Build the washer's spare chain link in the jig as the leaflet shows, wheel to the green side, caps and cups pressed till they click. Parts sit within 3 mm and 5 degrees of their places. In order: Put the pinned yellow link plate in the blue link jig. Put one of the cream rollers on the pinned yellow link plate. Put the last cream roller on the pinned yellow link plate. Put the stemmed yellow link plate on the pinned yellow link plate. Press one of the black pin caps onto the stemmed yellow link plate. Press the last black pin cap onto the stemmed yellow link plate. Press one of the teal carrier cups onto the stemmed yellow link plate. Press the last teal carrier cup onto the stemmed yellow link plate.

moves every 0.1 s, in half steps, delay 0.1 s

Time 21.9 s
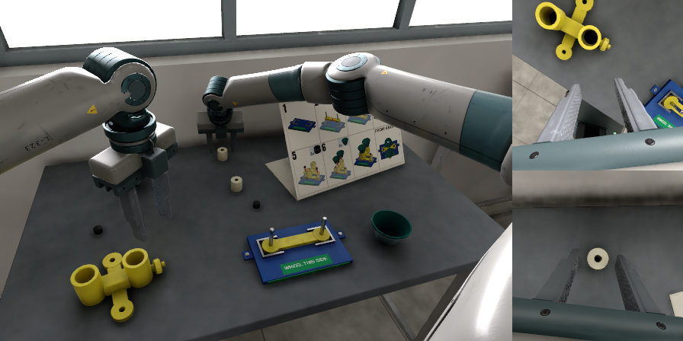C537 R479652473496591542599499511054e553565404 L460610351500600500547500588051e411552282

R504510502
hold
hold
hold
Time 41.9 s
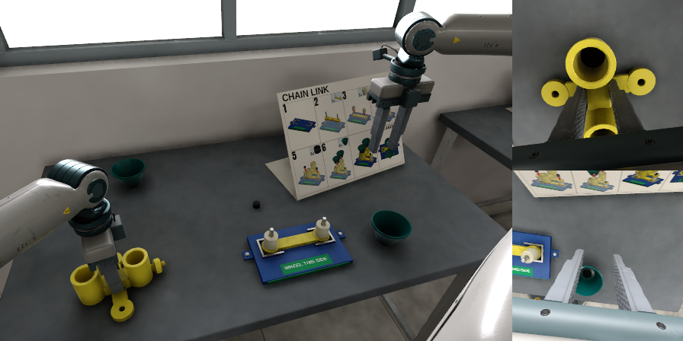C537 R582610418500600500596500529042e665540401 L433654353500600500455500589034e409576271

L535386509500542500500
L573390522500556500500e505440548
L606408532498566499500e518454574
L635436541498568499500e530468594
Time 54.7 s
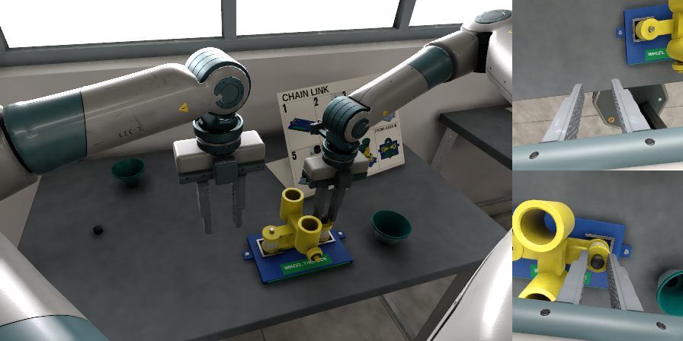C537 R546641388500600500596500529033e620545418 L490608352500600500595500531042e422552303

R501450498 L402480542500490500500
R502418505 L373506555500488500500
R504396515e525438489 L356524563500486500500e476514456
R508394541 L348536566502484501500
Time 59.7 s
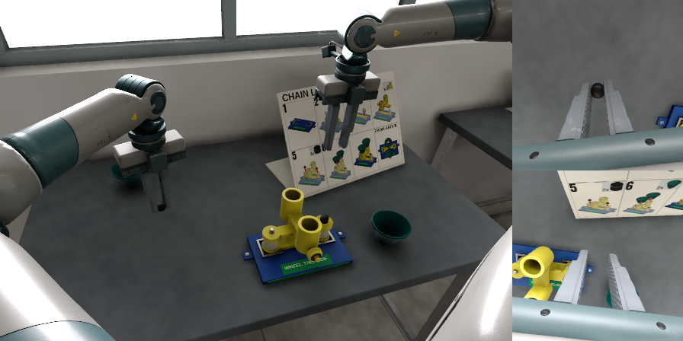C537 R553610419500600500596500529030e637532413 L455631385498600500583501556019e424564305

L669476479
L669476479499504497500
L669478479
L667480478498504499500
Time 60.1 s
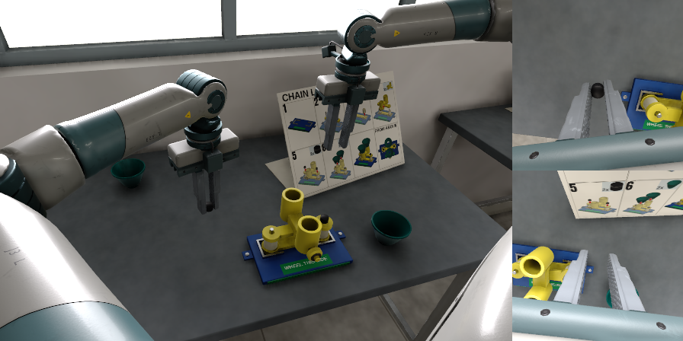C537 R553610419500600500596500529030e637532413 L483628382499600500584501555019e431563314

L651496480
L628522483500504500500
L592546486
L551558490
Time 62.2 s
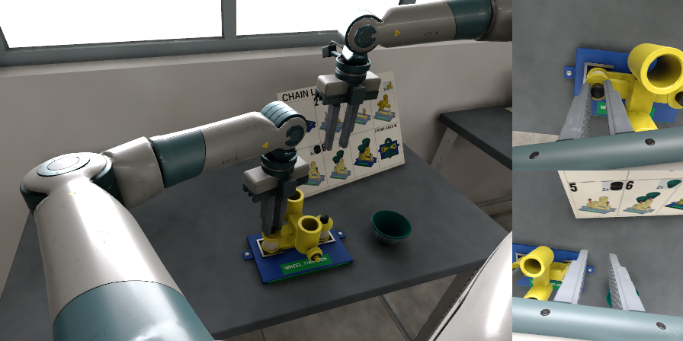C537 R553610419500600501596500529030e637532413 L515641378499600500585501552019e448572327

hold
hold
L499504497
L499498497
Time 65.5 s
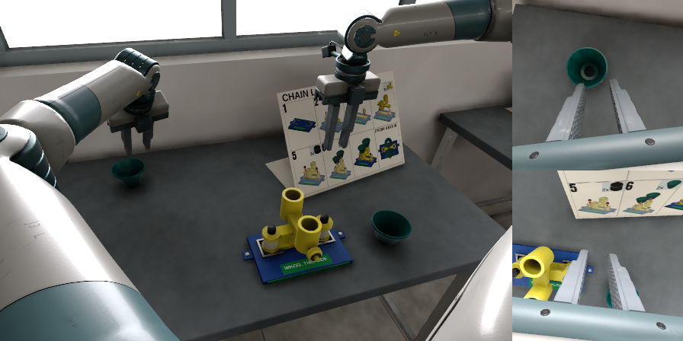C537 R553610419500600501596500529030e637532413 L426620429473588538581500558036e434557317

L447526527
L475518513506498505500
hold
L498500499504500502500
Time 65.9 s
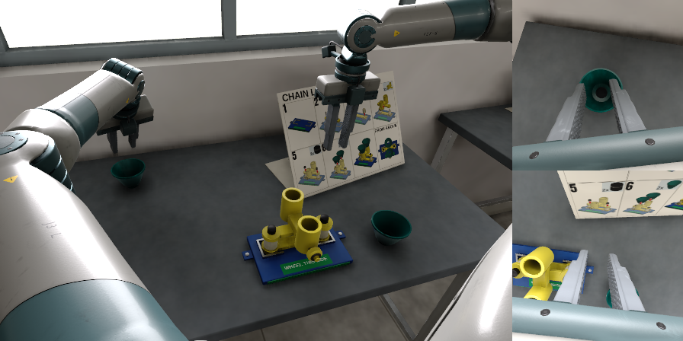C537 R553610419500600500596500529030e637532413 L417624434469586542581500559036e437560320

hold
hold
L501514498500500500540
L500530500500500500540
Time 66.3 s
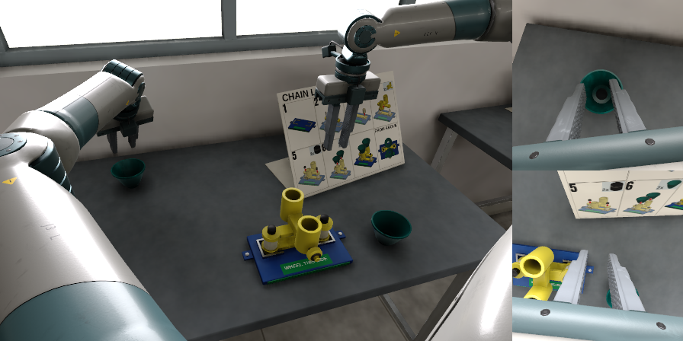C537 R553610419500600500596500529030e637532413 L417624434469585543581500559036e436561319

L500546500500500500540
L499552502502500501538
L500552500
L497550501
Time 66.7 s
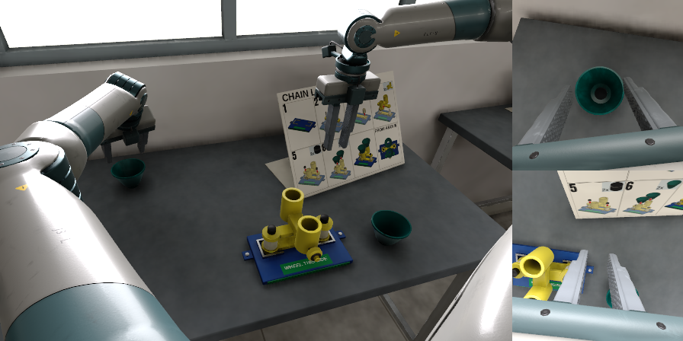C537 R553610419500600500596500529030e637532413 L417631435469585543581500559085e438564320

L496552500
L494552504
L493550506
L494546508
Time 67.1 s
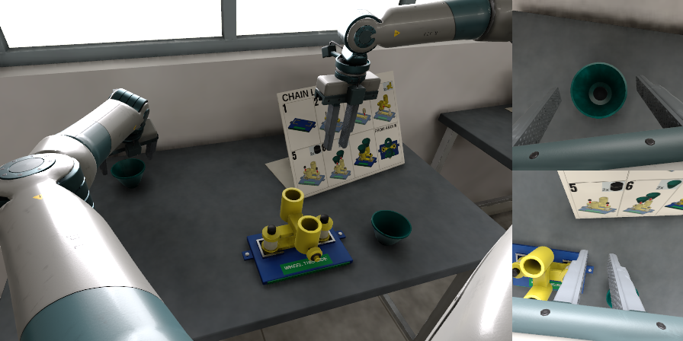C537 R553610419500600500596500529030e637532413 L416640436469585543581500559114e440569321

L496530505
L497514501
hold
hold
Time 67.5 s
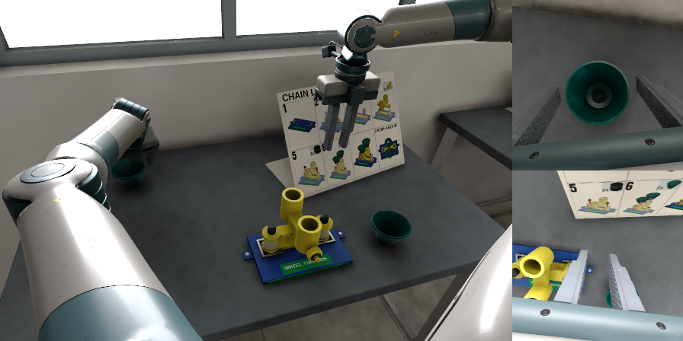C537 R553610419500600500596500529030e637532413 L415645437469585543581500559114e444572324

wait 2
L500498496500500500460
L500498496500500500460
L500496496500500500460
L502496496500500500460
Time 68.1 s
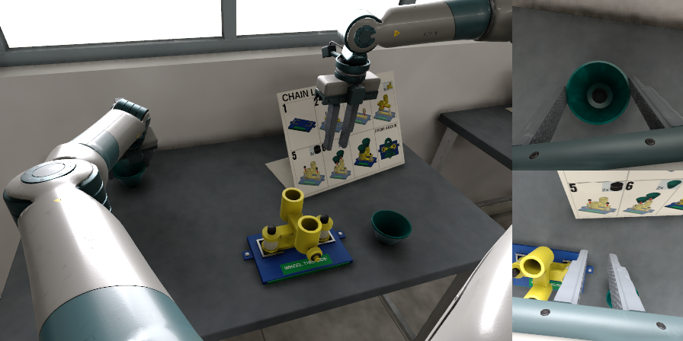C537 R553610419500600500596500529030e637532413 L415646437469585543581500559092e444572324

L502492496500500500490
L502470496500500500490
L502442495500500500490
L513402490
L533376484500502500500e469440482
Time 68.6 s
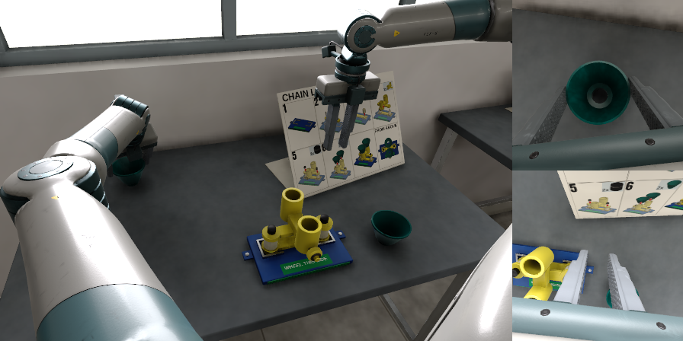C537 R553610419500600500596500529030e637532413 L415642437468585543581500559092e443571324

Re494494499 L568372471e464440473
L599388459501504498500
L628416448
L646440442
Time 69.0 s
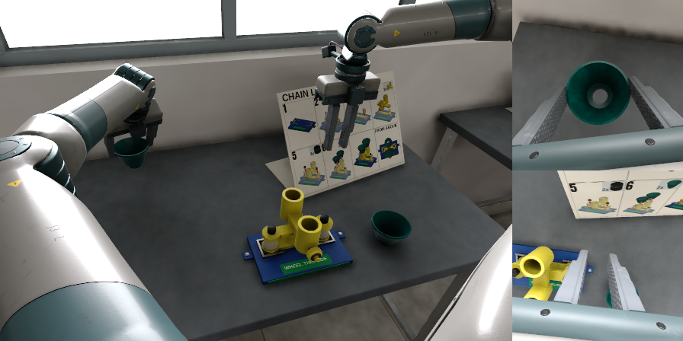C537 R553610419500600500596500529030e637531413 L424623434469584544581500558092e436561319

L657456438498504499500
L659464437
L659466437
L659468437498502499500
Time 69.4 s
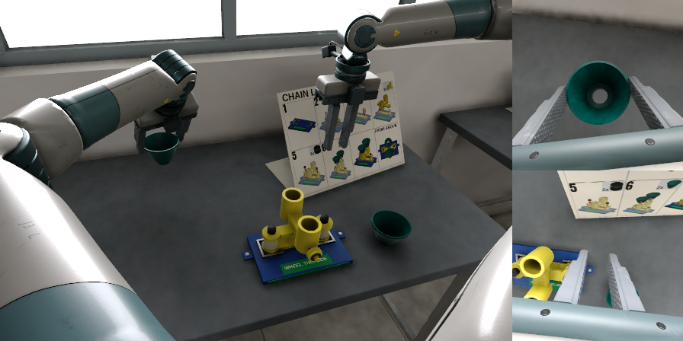C537 R553610419500600500596500529030e637531413 L448614425470584545582500557092e433555317

L659468437498502499500
L659466437498504499500
L661466438
L662468436e559488550
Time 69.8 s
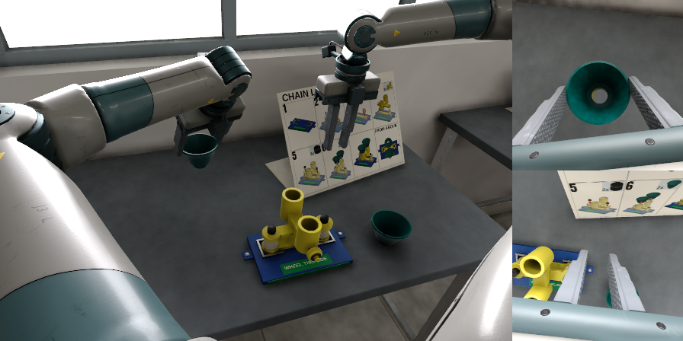C537 R553610419500600500596500529030e637531413 L473609415470584545583500556091e437551320

L661468438498502499500
L661468438498504499500
L659470437
L657478438e591468556
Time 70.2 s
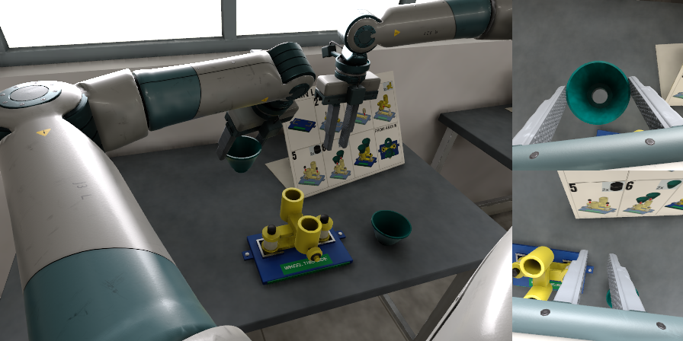C537 R553610419500600500596500529030e637531413 L499604405471584545584500554091e447548329

L636502445500502500500e587472550
L609528457500502500500e576486540
L568548469e550512526
L534554482
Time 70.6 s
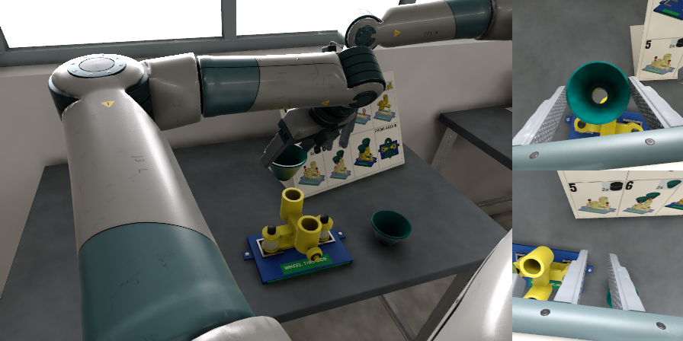C537 R553610419500600500596500529030e637531413 L522603396471584545585500553091e462544337

L512540492
hold
L502506496
hold
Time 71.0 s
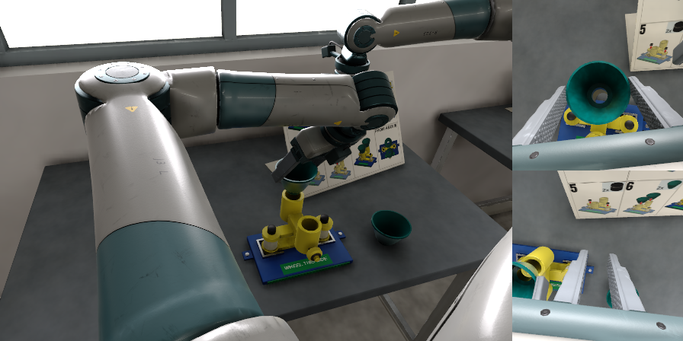C537 R553610419500600500596500529030e637531413 L526611395472585545585500553092e465547339

hold
hold
L498504499
L500510500
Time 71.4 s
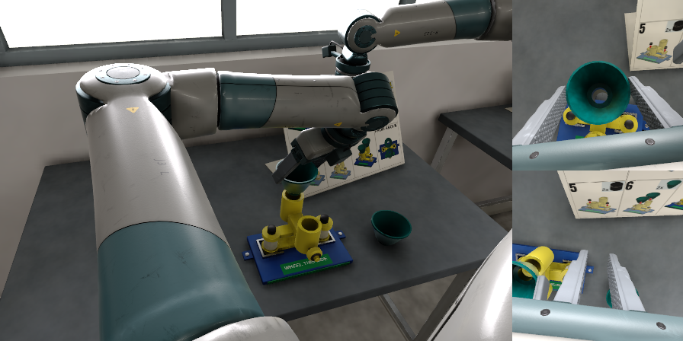C537 R553610419500600500596500529030e637531413 L527611394472585545585500553092e465547339

L500516500
L501518498
L499520497
L500520496
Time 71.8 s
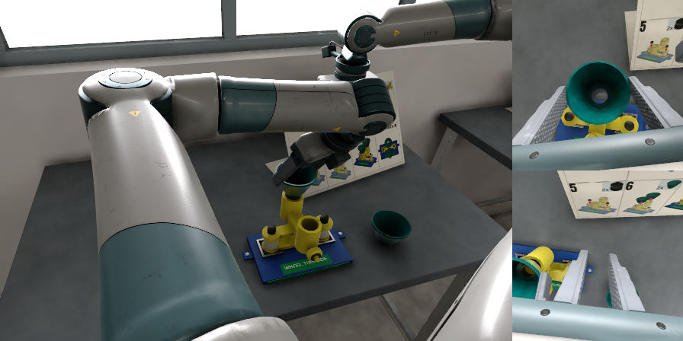C537 R553610419500600500596500529030e637531413 L527614395472585545585500553092e465549339

L500520496
L502516496
L501512498
L499508497
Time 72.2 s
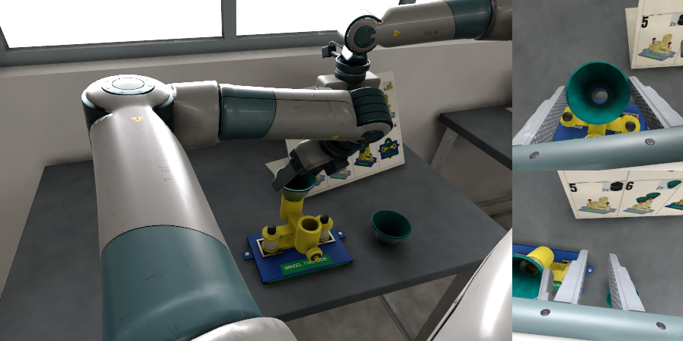C537 R553610419500600500596500529030e637531413 L527617395472585545585500553092e465551339

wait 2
L500502496
L500498496
hold
L502496496
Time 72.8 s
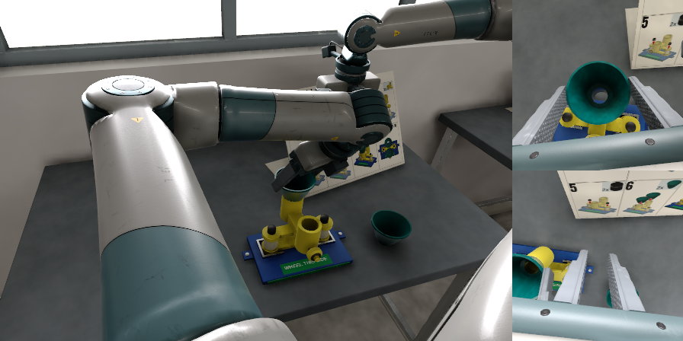C537 R553610419500600500596500529030e637531413 L527617395472584546585500553092e465551339

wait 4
L500496496
hold
hold
R500498496500500500540 L500496496500500500514
R500498496500500500540 L500496496500500500511
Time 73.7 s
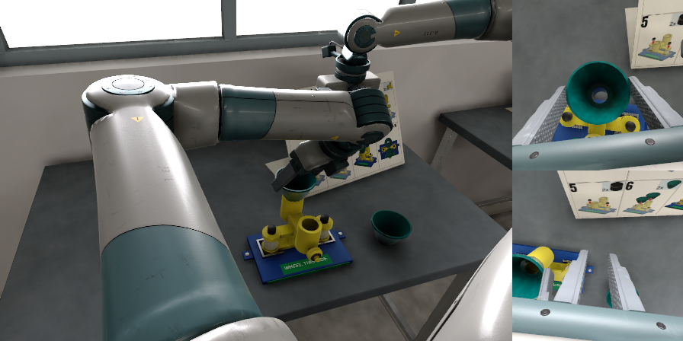C537 R553610419500600500596500529030e637531413 L527617395472585545585500553092e465551339

R500498496500500500540
R499498497500500500540
R499498497500500500540
R499498497500500500515
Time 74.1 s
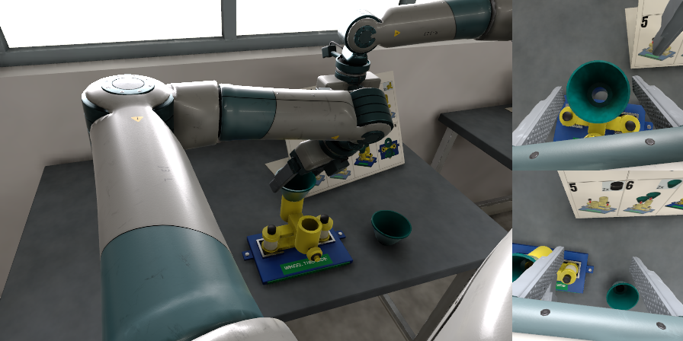C537 R553610419500600500596500529110e637531413 L527617395472585545585500553102e465551339

hold
hold
L499484497
L500458496499500497500
L486432487495500496500
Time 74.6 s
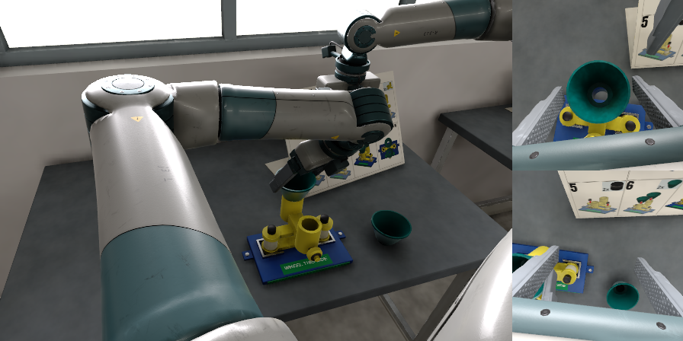C537 R553610419500600500596500529114e637531413 L527616395472585545585500553102e465551339

L465416471488500492500
L429426449482500487500
L395452427476500485500e385490429
L369480411474500484500
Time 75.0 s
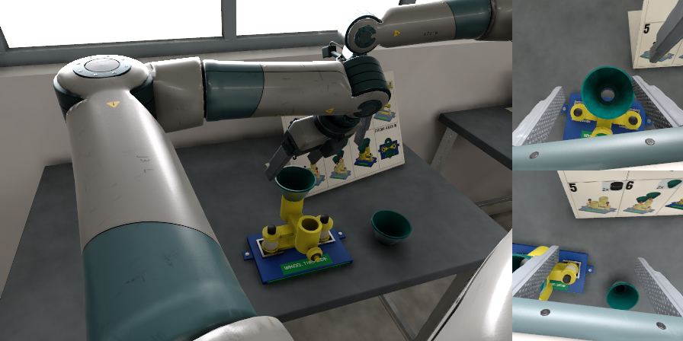C537 R553610419500600500596500529114e637531413 L522605391475588541585500553102e459544335

L355498403472500483500
L352506399472500483500
L352506399471500483500
L353506397471500483500
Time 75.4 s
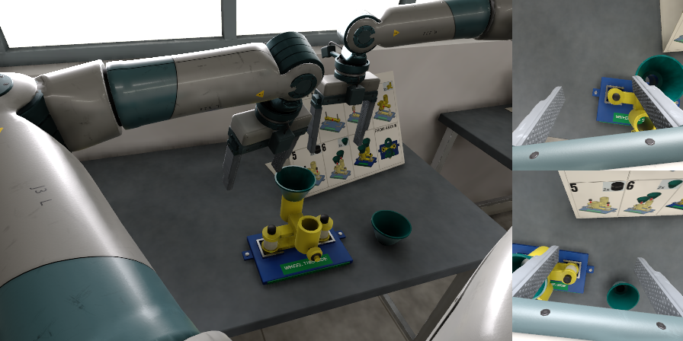C537 R553610419500600500596500529114e637531413 L500603378484595528585499552102e436545319

L352504399471500483500
L358508402472500483500
L365512405474500484500
L389522420478498486500
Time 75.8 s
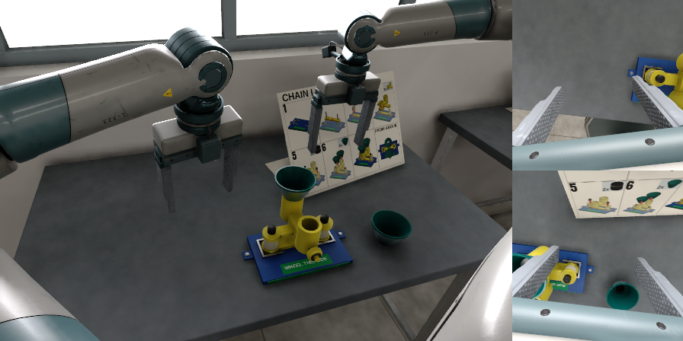C537 R553610419500600500596500529114e637531413 L476604362493599512585499552102e418548297

L420532443483498490500
R505490494498498499500 L455534464487500494500
R515480487496496498500 L480522482493500497500
R535484470493490497500 L492510492
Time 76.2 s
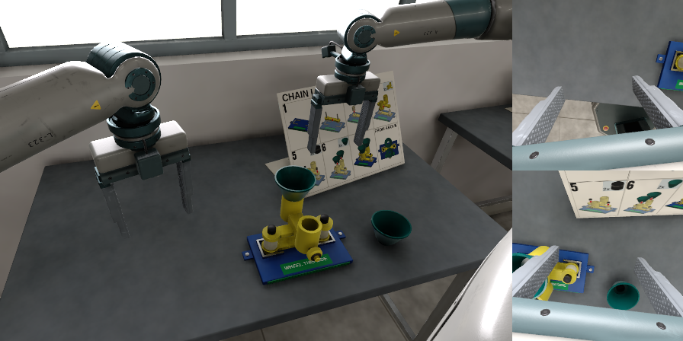C537 R553610418500600500596500529114e637531413 L461609352500600502585499553102e411553283

R559506445487486494500
R585532422481480494500
R602554408478476490500e572536482
R612564401476474489500e573540478
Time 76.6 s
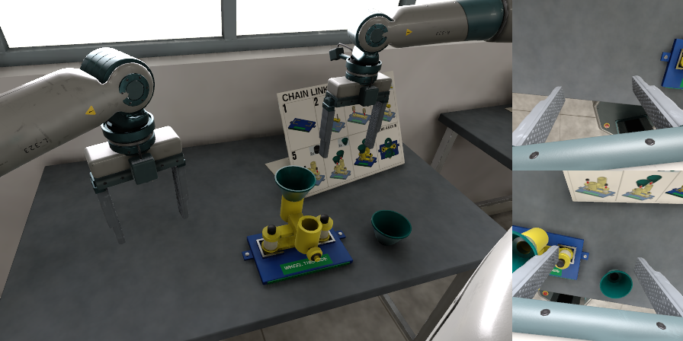C537 R560610411502600494593500535114e643533411 L460610351501600500585499553102e410553282

R615568398477472488500e567544477
R606574405477474488500e555548481
R585586422479476488500e531544490
R559586445483480488500
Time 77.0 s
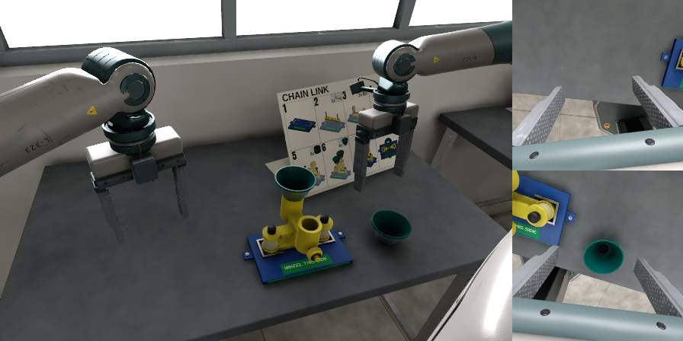C537 R578621396510598483587500549114e656540407 L460610351501600500585499553102e410553282

R534578469487484490500
R516556483492488494500
R506532492
hold
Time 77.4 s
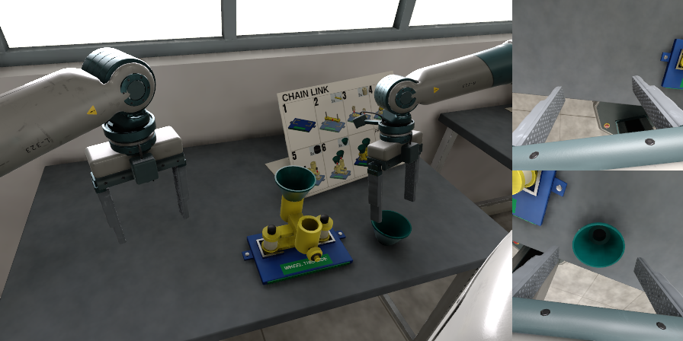C537 R586634389517595476582500558114e656546407 L460610351501600500585499553102e410553282

hold
R499498497500500500500
hold
hold
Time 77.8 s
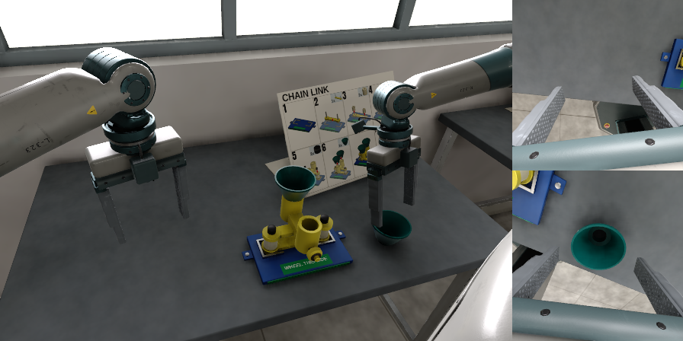C537 R586636389518595475581500559114e656546407 L460610351501600500585499553102e410553282

hold
L499500497
R499496497
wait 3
R502520496
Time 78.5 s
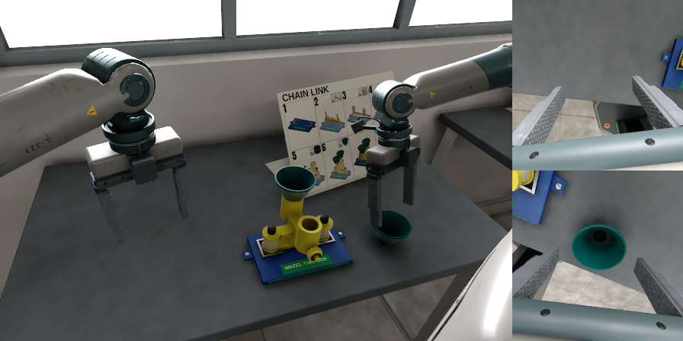C537 R586636389518595475581500559114e655546408 L460610351501600500585499553102e410553282

R505542494501500498500
R509556491
R507554490
R506538492
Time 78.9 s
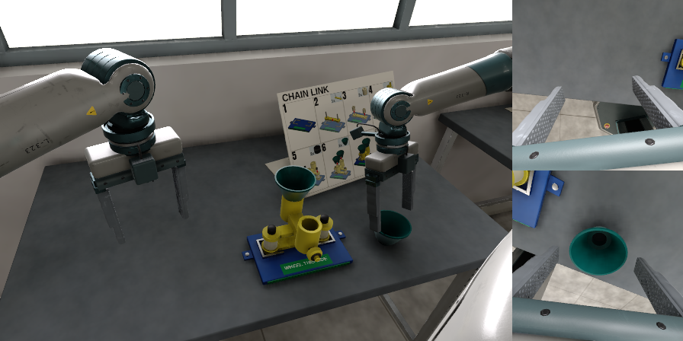C537 R587641388518595475581500559114e654548408 L460610351501600500585499553102e410554282

hold
hold
hold
hold
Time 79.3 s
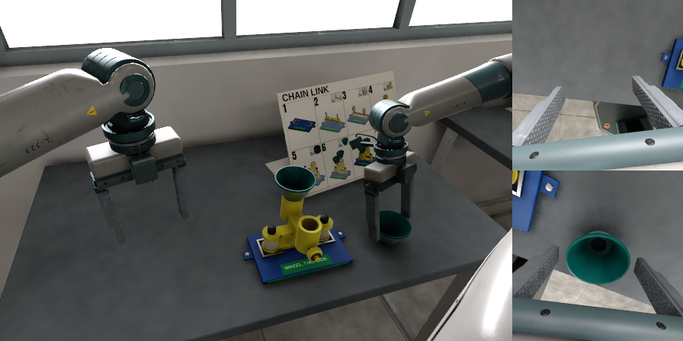C537 R587646387519595475581500559114e654551409 L460610351501600500585499553102e410553282

R499498497500500500460
R499498497500500500460
R501498498500500500460
R501498498500500500460
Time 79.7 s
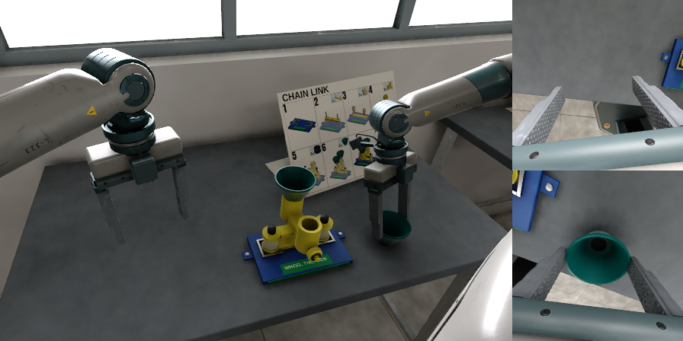C537 R587646387519595475581500559091e654551409 L460610351501600500585499553102e410553282

R501494498500500500490
R499472497500500500490
R497442497500500500490e503474497
R490402493500502500500e504460495
R478376490e494446499
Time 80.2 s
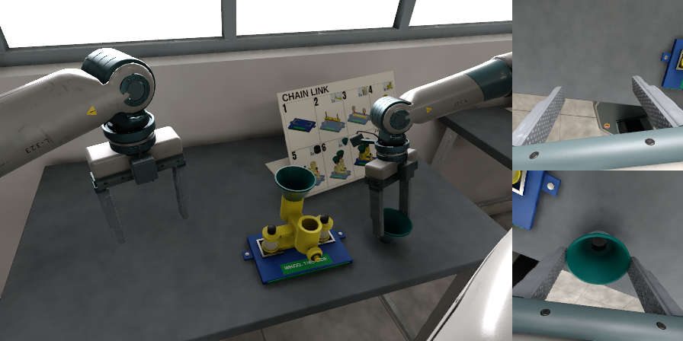C537 R587643387518595475581500559091e655549408 L460610351501600500585499553102e410553282

R448372479500504500500e459444513
R416384467501504498500e419440530
R385406458501504498500e379438540
R364420451498504499500e355438540
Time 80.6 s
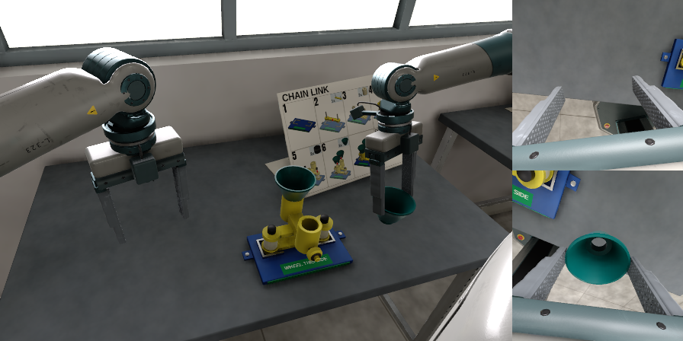C537 R581623385518595475582500557091e651541409 L460610351501600500585499553102e410553282

R354428448498506499500e343440533
R353432446e341444523
R358434445499506502500e344450511
R365442449e354456503
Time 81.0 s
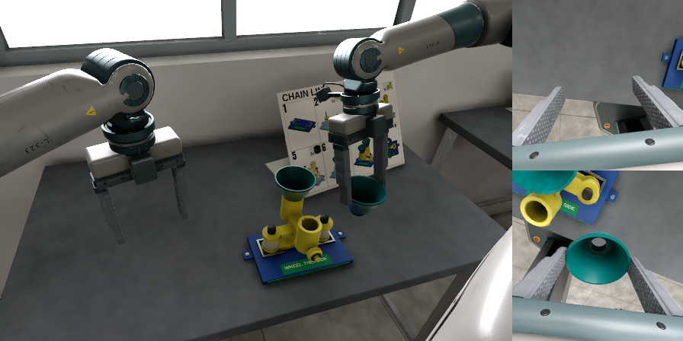C537 R558611378518595475583499555091e626530415 L459610351501600500585499553102e410554282

R386468456499504502500e377476500
R412500465499504502500e402492498
R444530477e436516502
R473544488e461528504
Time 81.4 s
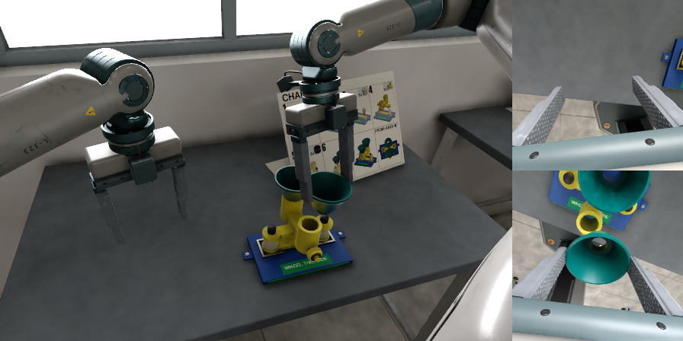C537 R538605371518595474585499553091e605524416 L459610351501600500585499553102e410553282

R493536497e485522504
Re494516504
hold
R501500498
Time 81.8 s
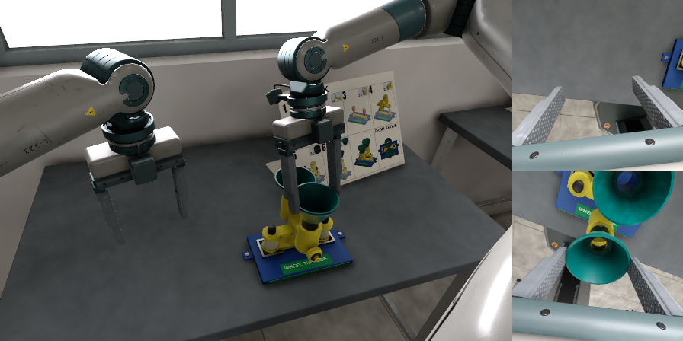C537 R534611370517595474585500552091e601527416 L460610351501600500585499553102e410553282

R501500498
hold
R500502500
R499510502
R499516502
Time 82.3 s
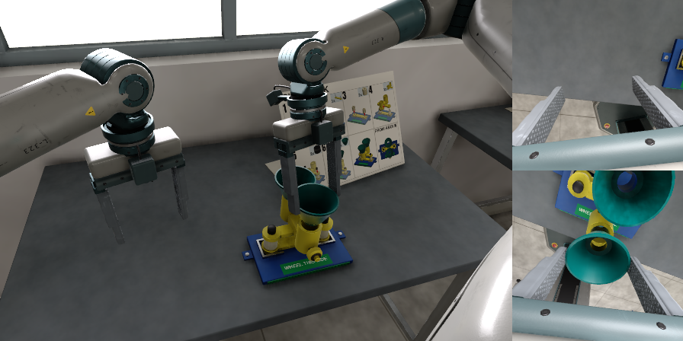C537 R534611370516595474585500552091e601528417 L459610351501600500585499553102e410553282

R499520502
R500520500
R501520498
R502520496
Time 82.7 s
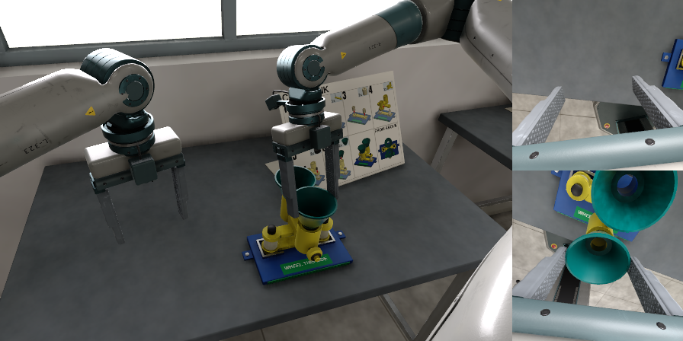C537 R534614371517595474585500553091e600530417 L460610351501600500585499553102e410553282

R501518498
R501514498
R501510498
R501508498
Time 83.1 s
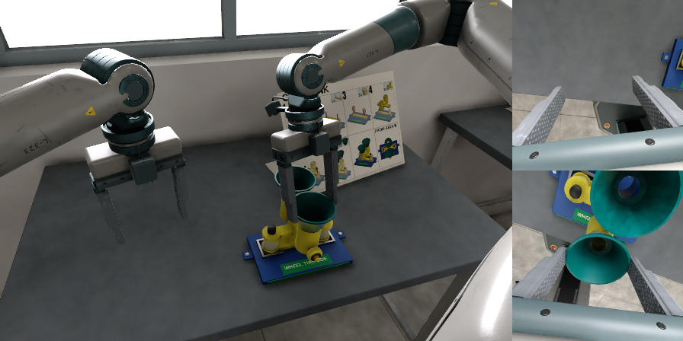C537 R534618371517595474585500553091e600532417 L460610351501600500585499553102e410553282

hold
R501504498
R500500500
R500498500
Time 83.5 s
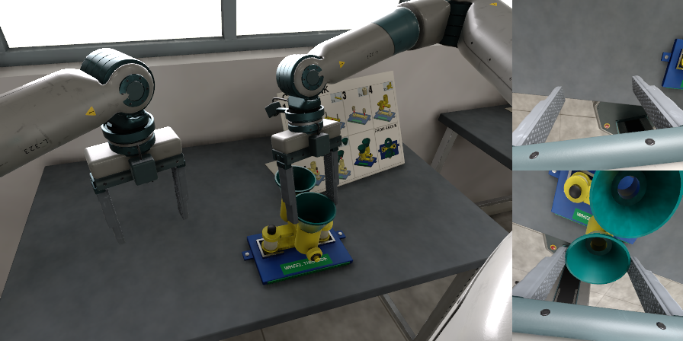C537 R534618370517595474585499553091e599532417 L460610351501600500585499553102e410553282

hold
R501498498
hold
hold
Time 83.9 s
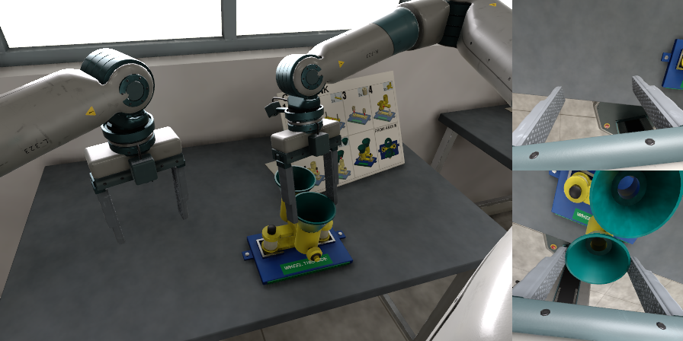C537 R534618371517595473585500552091e600532417 L460610351501600500585499553102e410553282

R501498498502500501518
hold
hold
hold
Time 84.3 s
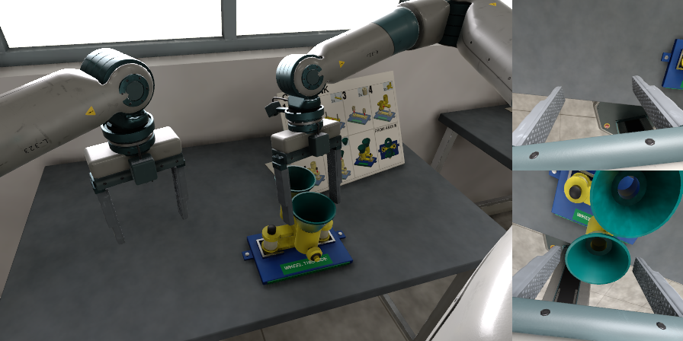C537 R534618371517595474585499552109e600532417 L460610351501600500585499553102e410553282

R501486498
R501462498e502476495
R497440488504500502500e498458490
R487426470506500505500e485446485
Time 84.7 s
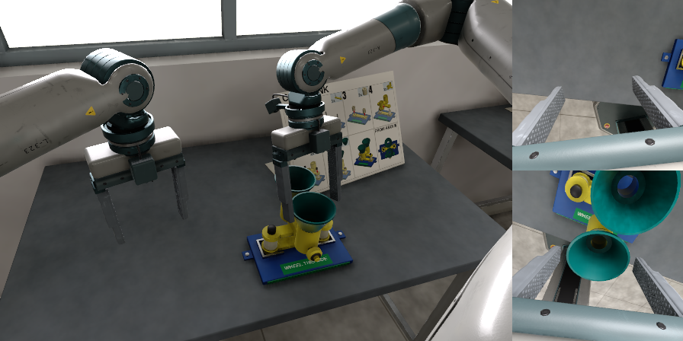C537 R534615371516595474585500552109e600531417 L460610351501600500585499553102e410553282

R470434439512500508500e458442481
R452456406516500509500e419446475
R440480379517500510500e382450465
R431496364517500512500e358450450
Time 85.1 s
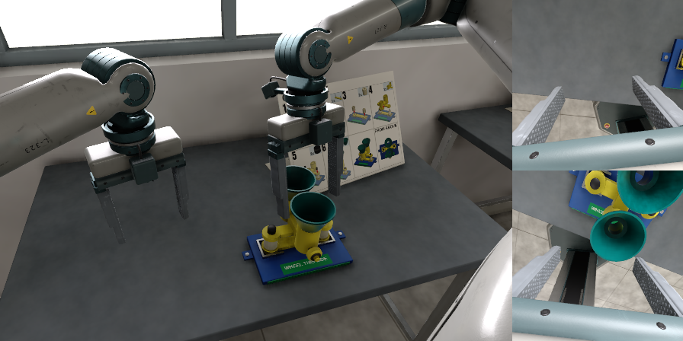C537 R529605361512597481585499552109e595521414 L460610351501600500585499553102e410553282

R429500359518500513500
R428502356518500513500
R433504361518500513500
R438508369516500514500e355462403
